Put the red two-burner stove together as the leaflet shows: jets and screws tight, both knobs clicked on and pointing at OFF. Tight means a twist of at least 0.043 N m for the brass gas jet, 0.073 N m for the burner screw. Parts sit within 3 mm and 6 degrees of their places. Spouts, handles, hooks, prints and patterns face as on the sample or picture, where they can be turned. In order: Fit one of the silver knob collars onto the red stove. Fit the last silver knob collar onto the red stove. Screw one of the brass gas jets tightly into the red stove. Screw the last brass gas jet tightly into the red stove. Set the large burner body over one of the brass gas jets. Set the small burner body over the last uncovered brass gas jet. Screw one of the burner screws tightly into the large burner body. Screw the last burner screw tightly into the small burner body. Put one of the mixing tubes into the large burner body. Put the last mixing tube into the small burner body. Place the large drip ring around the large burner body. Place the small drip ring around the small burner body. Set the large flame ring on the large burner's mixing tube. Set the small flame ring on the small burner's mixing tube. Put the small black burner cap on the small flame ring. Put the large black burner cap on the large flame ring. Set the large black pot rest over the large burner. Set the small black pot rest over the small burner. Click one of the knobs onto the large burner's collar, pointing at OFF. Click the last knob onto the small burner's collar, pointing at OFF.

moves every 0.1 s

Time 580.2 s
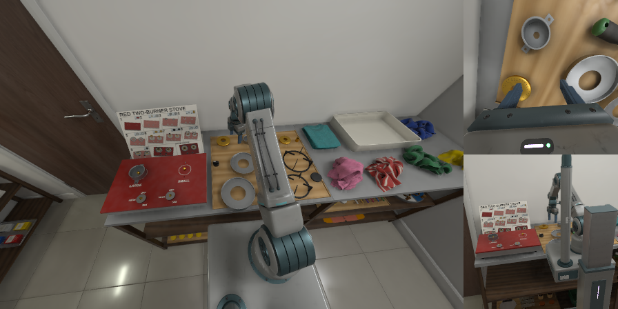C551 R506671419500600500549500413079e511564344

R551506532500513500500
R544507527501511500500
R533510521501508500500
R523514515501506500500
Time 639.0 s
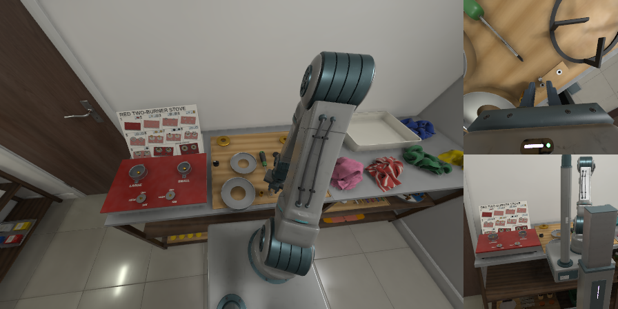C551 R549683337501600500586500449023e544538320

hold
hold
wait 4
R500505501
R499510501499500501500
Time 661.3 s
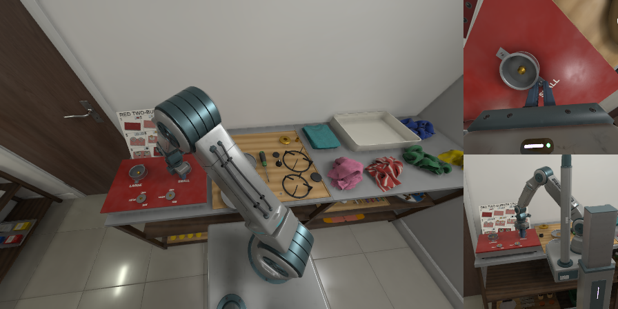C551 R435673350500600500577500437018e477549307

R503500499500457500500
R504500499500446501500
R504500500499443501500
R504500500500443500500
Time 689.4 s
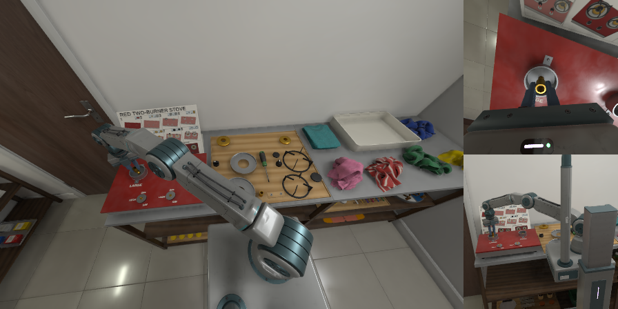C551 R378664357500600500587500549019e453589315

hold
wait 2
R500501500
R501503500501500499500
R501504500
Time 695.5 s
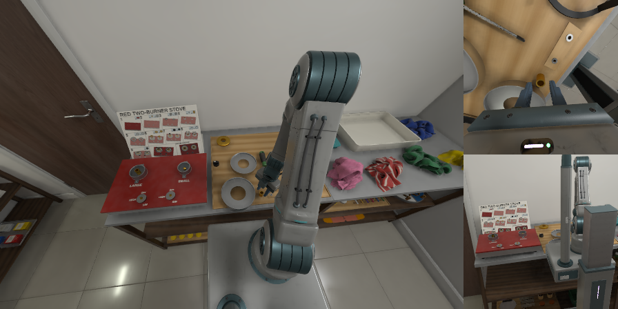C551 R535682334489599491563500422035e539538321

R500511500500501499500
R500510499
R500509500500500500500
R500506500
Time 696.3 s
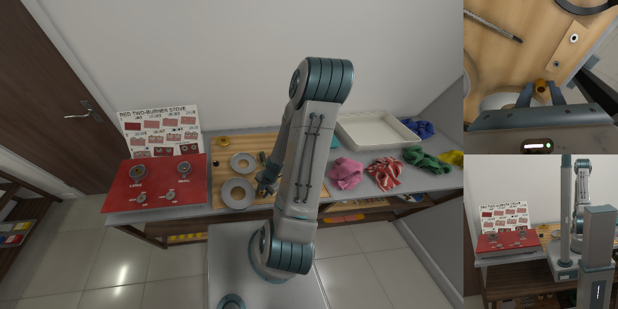C551 R535687334489599491562500422023e541542326

hold
hold
hold
hold
R497483500500499500500
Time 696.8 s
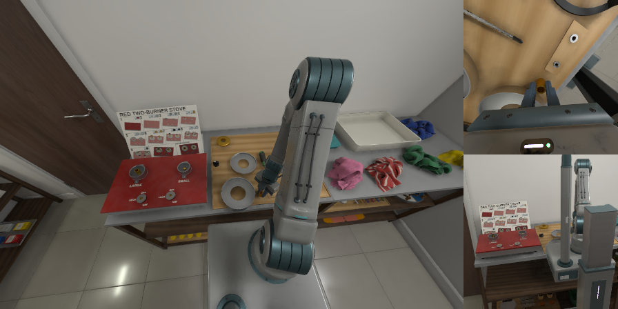C551 R535687334489599491562500422019e541542326

R492467502500498500500
R480459505500494500500
R468463509500491500500
R458471512500488500500
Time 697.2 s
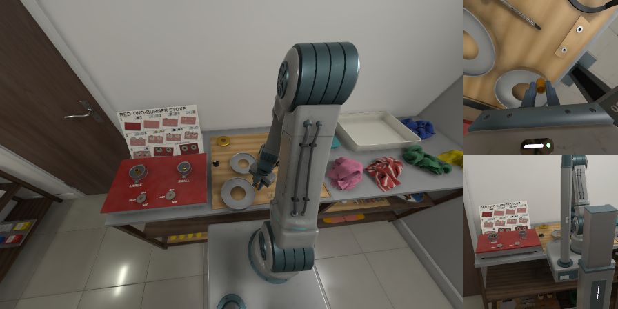C551 R525671337490599491569500428019e529532311

R451479513500486500500
R448486514500485500500
R447490515500485500500
R447492515500485501500
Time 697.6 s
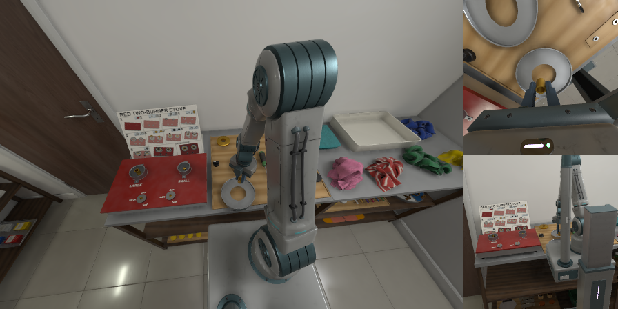C551 R504666343493599489583500444019e519531307

R447493515500485501500
R447493515500485501500
R447493515500485500500
R447493515500485500500e481510510
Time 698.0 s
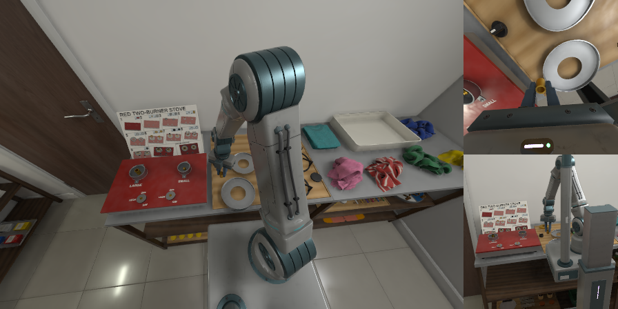C551 R482663349496599487593499463019e510533309

R447493515500485501500e481512511
R447493515500485501500
R447493515500485500500
R447493515500485500500
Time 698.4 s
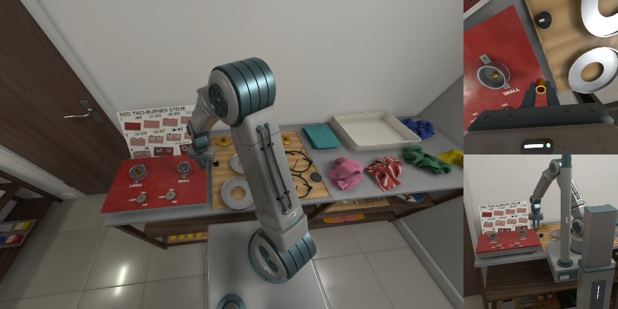C551 R460660355498599486599499484019e501539313

R448493515500485501500
R450494515500486501500
R454496513500487501500
R463502511500490500500
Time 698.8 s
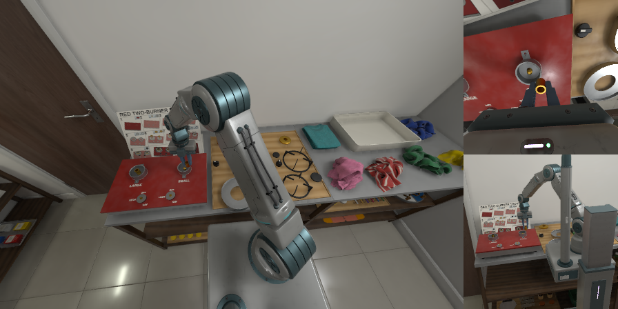C551 R443658361500599486600500501019e491546318

R474507508501493500500
R486511504501496501500
R494511501500498501500
R499510500
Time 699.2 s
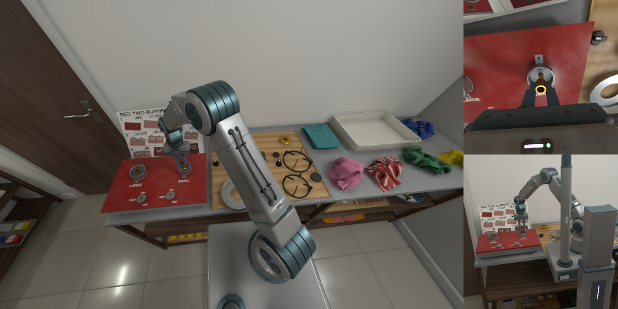C551 R435662363501599486600500509019e486552321

R500508500
R501505500
R501502500
hold
hold
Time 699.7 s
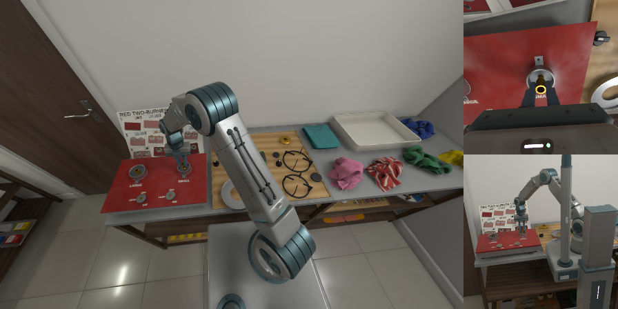C551 R435664363501599486600500509019e486553322

hold
R501501500
R501503500501500500500
R502504500
R501505500
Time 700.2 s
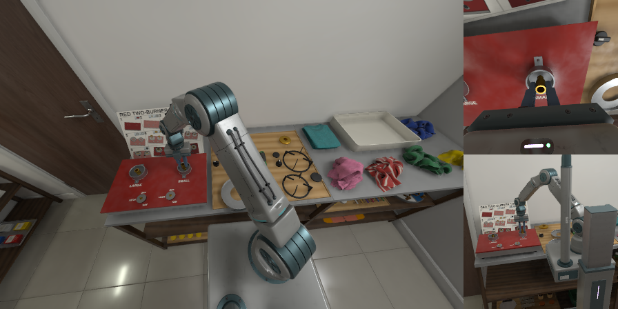C551 R436665363501599487600500509019e485553322

R501505500
R500505500
R500505500
R500505500
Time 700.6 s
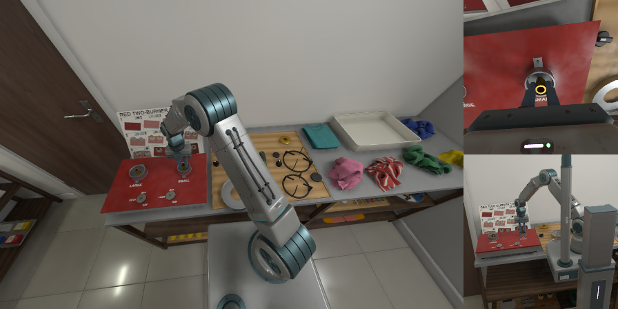C551 R436667363501599487600500509019e485554323

R500506500
R500506500
R500504500
hold
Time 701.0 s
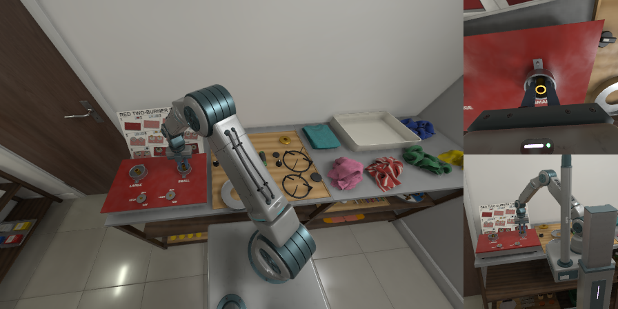C551 R436669363501599487600500509019e484555323

R500500500
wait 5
R500500500500500500510
R500500500500500500507
hold
hold
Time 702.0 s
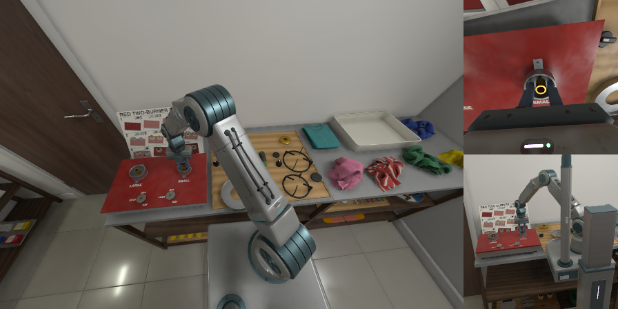C551 R436669363501599487600500509026e484555323

hold
hold
R501484500
R504470499500500500492
R520470495501499500500
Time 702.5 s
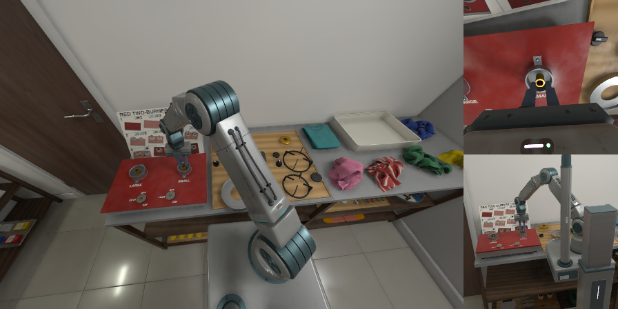C551 R437662363501599487600500509018e486552321

R538484490501498500500
R550498488502498500500
R554506487502498500500
R555509487502498500500
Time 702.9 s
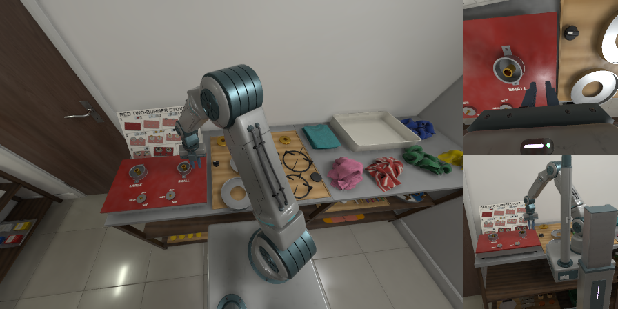C551 R454661358501599490599500511018e496542316

R555510487502498500500
R554510487502498500500
R554510487502498500500
R554509487502498500500
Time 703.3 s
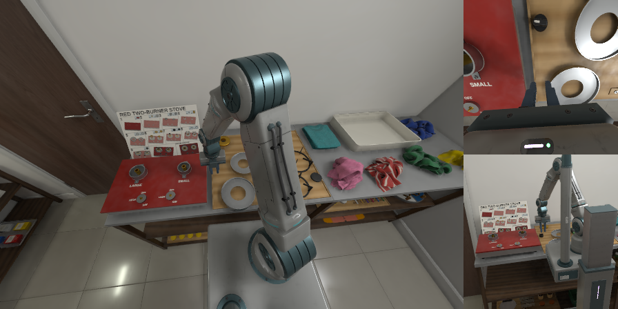C551 R476665353501600492599500514018e506536313

R554509487502498500500
R554509487503498500500
R554510487503498500500
R554510486502497500500
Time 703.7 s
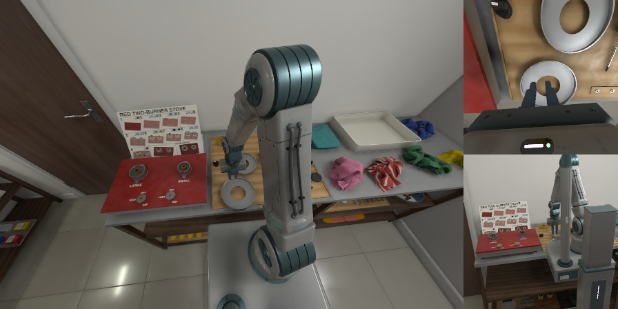C551 R501669347500600497598500518018e516533310

R553510487502498500500
R551510488502498500500
R547511488502498500500
R536513490
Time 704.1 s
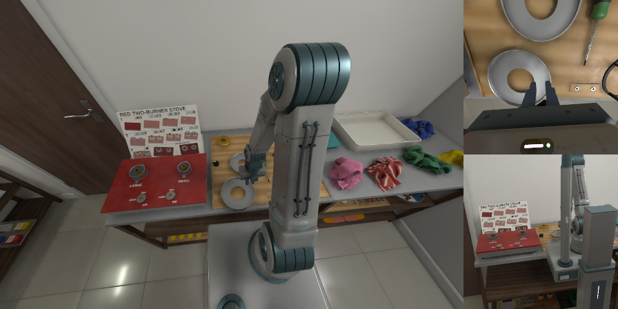C551 R521674341500600499598500521018e526532311

R525515493501499500500
R513515497
R506513499
R501510500
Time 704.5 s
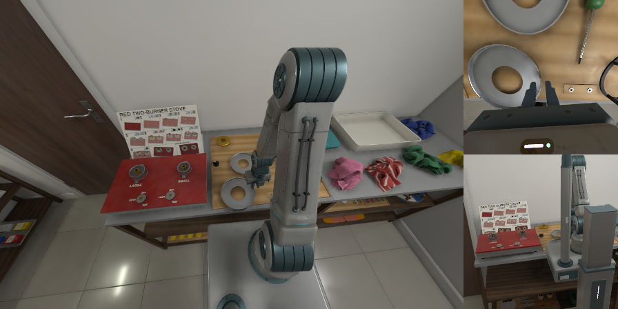C551 R526679340500600500598500521018e530535317

R500508501
R500505500
hold
hold
R500500500
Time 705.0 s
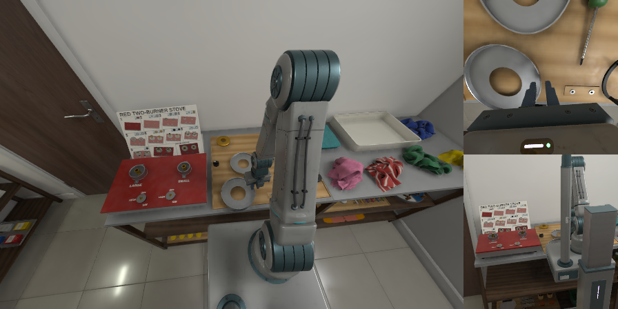C551 R526681340500600500598500521018e529537319

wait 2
R499506501
R499511501
R499514501
R500512500
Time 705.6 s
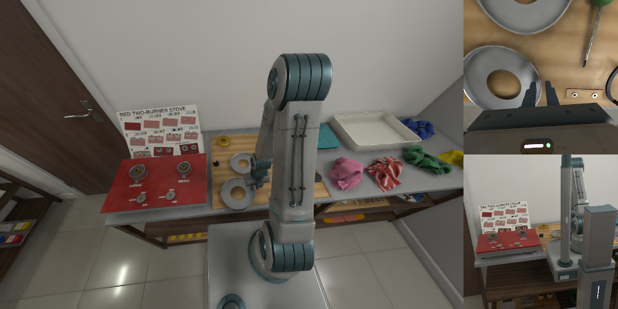C551 R526684340500600500598500521018e528540323

R500507500
hold
R500500500
R500500499500500500482
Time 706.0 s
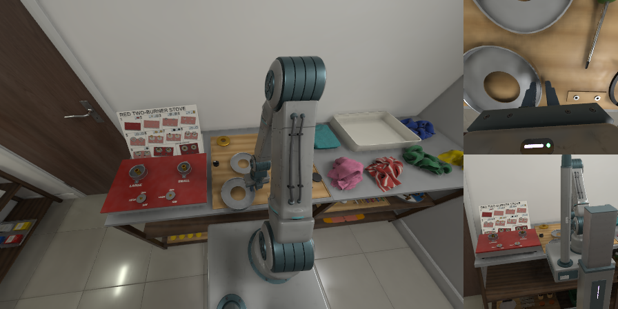C551 R526687341500600500598500521018e528541325

hold
hold
hold
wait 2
R500483500
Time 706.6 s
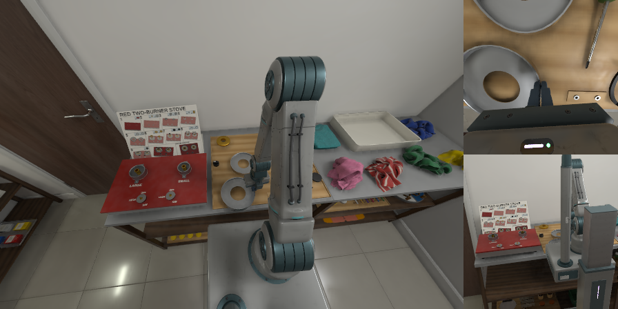C551 R526687340500600500598500522003e528541325

R498465501
R490452502500499500500
R479451504
R461458508500498500500
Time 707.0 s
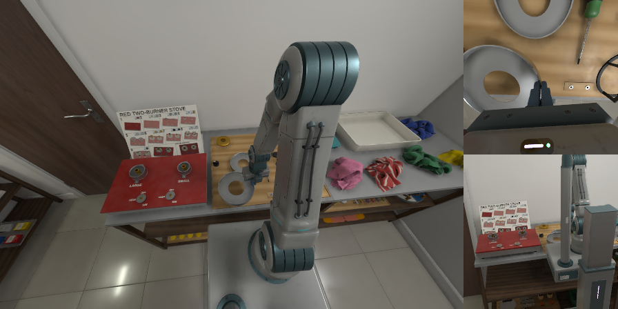C551 R522670341500600500597500522003e527530307

R447467510500496500500
R437478513499495501500
R432486515499495501500
R430491514500496501500
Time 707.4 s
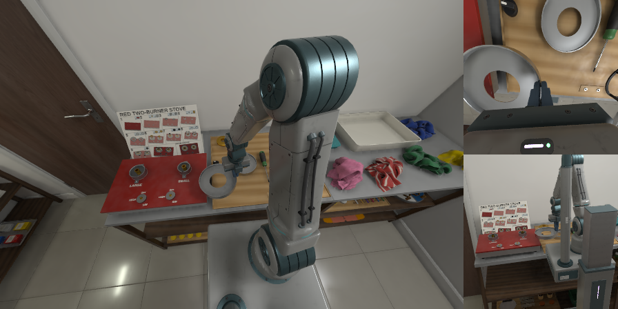C551 R498660346501600500596499528003e519528302

R429491514500496501500
R430490514500495501500
R430491514500495501500
R430491514500495501500
